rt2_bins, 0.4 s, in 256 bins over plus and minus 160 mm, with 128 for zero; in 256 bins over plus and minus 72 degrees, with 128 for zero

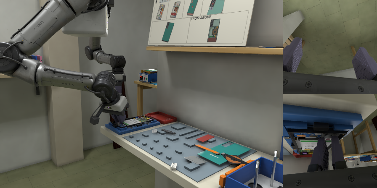R 140 -260 35, 31 45 -84, -82 57 0, 11. L 140 235 49, 0 0 -100, 0 100 0, 94. Base. Camera 122 -1128 314, 11 97 -21, 99 -11 1

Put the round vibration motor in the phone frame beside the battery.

0 128 128 128 128 128 128 209 128 128 128 128 128 128 0 128 128 128
